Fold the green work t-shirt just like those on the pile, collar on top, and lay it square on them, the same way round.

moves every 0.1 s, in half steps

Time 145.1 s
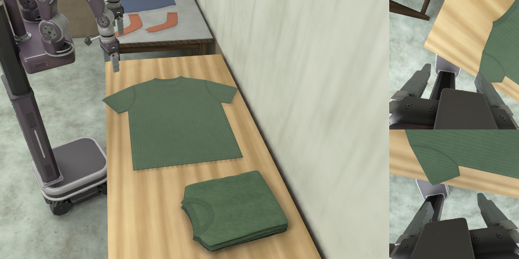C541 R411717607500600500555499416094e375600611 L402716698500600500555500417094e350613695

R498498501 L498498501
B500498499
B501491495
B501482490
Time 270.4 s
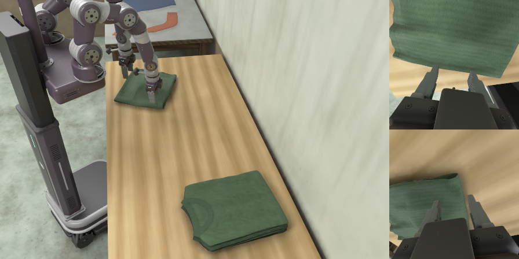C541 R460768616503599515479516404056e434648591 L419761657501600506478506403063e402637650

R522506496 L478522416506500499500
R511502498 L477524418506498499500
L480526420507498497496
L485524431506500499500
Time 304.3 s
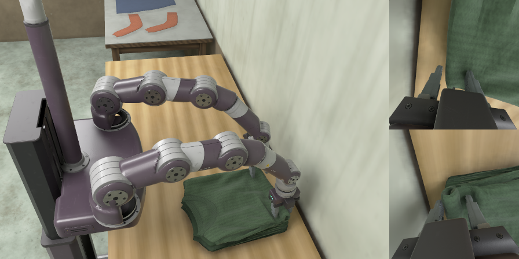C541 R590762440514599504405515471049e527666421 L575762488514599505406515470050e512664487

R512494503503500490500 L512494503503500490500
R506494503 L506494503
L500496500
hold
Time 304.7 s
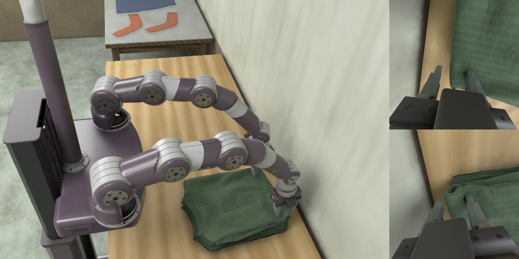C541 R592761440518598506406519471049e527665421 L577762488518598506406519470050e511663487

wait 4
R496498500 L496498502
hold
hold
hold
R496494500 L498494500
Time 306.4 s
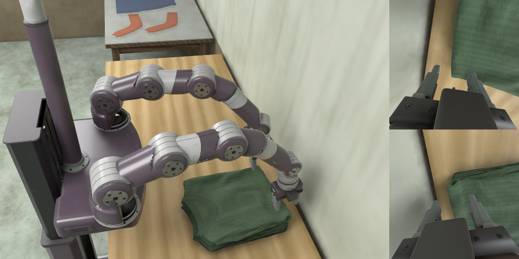C541 R591750440518598506406519471059e525654421 L576751488518598506406519470059e509652487

R484464495498500502504 L484464501500500504504
R483464492498500504500 L478464504
R479464488500500504503 L471466507498500504504
R473464485500500504500 L467466509
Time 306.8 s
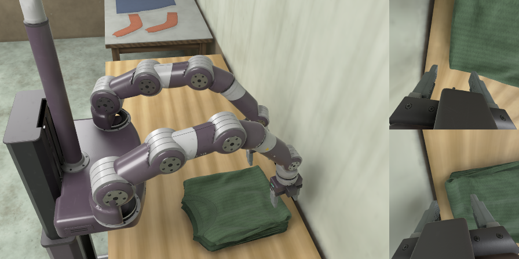C541 R587743438516599505406517471066e523646419 L571743489516599505406517470067e507644488

R469464483498500504504 L463464511500500504504
R466466481498500504500 L457464514
R464466479500500504504 L450464515500500504504
R460466476500500504500 L446466519
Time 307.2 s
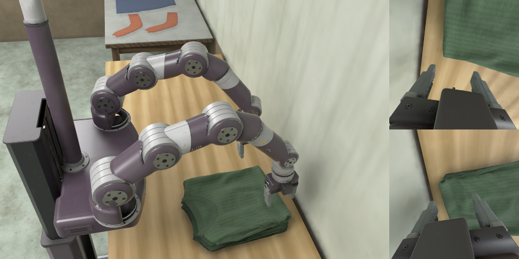C541 R580735434514599504406515471074e519636417 L562735491514599505406515470075e501633489

R456466474498500504504 L442466521500500504503
R452464471 L438466522498500504500
R451466469500500504504 L433466524498500504504
R447466467500500504500 L429466528500500504500
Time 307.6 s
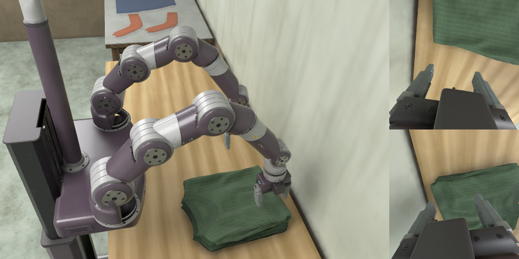C541 R570728427512599504405513471082e512625413 L549728496513599503405513470082e493622492

R445466467498500504504 L425466529499500506504
R441466464498500504500 L421466531
R439466460498500504504 L417466532500500504504
R436468458499500506500 L412468534499500506500
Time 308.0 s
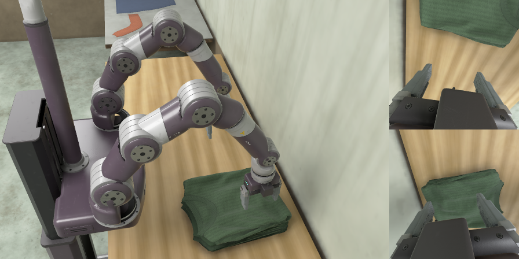C541 R559722420511599503405511470090e503615408 L534722502510599503405511470090e481611496

R435470460 L412468534
R443472465498500504500 L421472531500500504500
R451478469498500504503 L433478526500500504504
R462484476 L450484519
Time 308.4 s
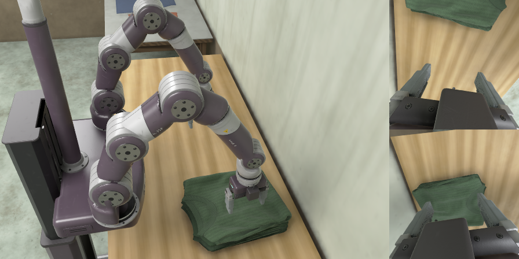C541 R545715411508600502405508470093e494607404 L514715510508600502405508470094e468604499

R473488483 L464488515
R487494491 L481494508
hold
hold
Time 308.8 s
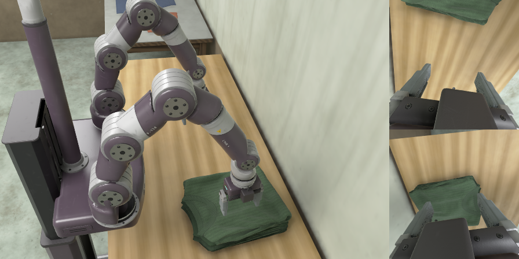C541 R542714409507600502405507470093e491605402 L510714512507600502405508470094e465602499

hold
hold
hold
R513504507500500500496 L517504490500500500495
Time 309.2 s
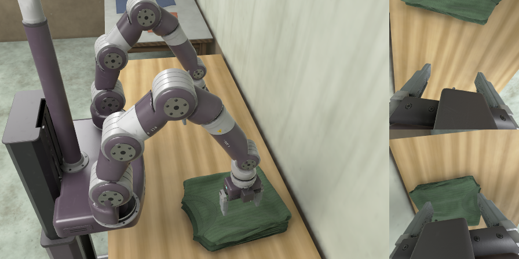C541 R542714409507600502405507470093e491605403 L510714511507600502405507470094e465602499

R531512517500500500485 L542512480500500500485
R550522529 L569524470
R563530536500500498490 L588530464500500498490
R567534538 L592534460
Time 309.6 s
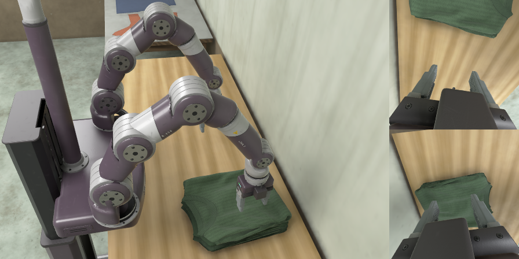C541 R554720416507600502405507470068e500612406 L527720505507600503405507470069e477608497

R563534536502500496490 L586534462500500496489
R557534535 L580534463
R555534533500500496489 L575532467500500496490
R551534531500500496500 L571534470500500496500
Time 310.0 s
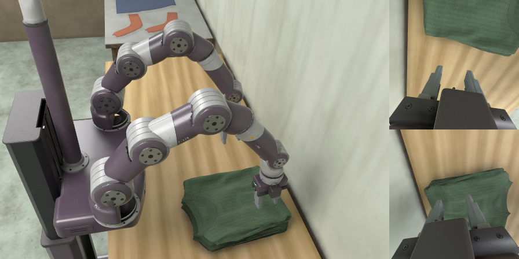C541 R568728424508600502405509470047e511623411 L545728497508600503405509470048e490619493

R549534531502500496490 L567536472500500496489
R546534528502500496500 L563536476
R542536526500500496490 L558536481500500496490
R538536524 L552536485501500494500
